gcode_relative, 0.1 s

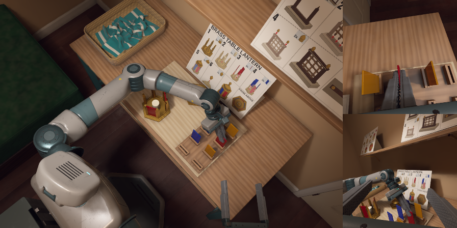R 471 -320 1197, 66 74 -7, 68 -64 -36, 128. L 634 -136 926, 0 -50 -87, -100 -1 1, 3. Base. Camera 212 -248 2166, 25 27 -93, 75 -67 0

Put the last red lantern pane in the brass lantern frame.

T2 G91 G1 X-3.2 Y7.7 Z12.1 A0.2 B0.1 C1.4 S0.0
